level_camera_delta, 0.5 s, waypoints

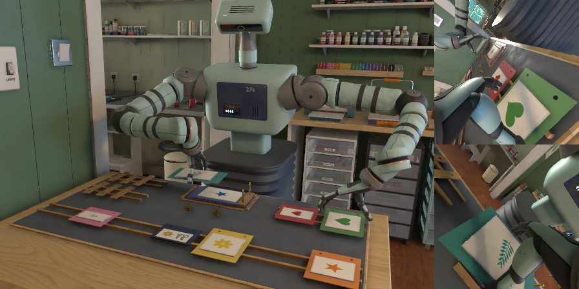R -60 407 1189, 9 100 0, 29 -3 96, 81, tips 14 -21 97, 17 100 97, 3 100 100. L 363 450 994, -6 100 -7, 92 3 -38, 81, tips 13 25 94, 18 -104 95, 3 -105 96. Base. Camera 1267, 0 24 97, 100 -2 0

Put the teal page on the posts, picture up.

R524511509500511499500t498502501i500497501m500499500 L500500500t500500500m500500500 B500500500
